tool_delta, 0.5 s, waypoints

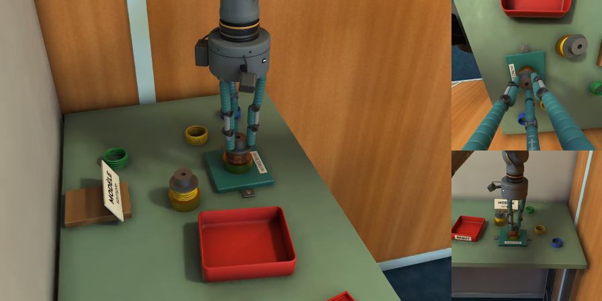R 23 501 720, 1 100 0, -65 0 -76, 30. Camera 580, 0 59 80, 100 0 0

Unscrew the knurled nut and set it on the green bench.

R500500498500500375491
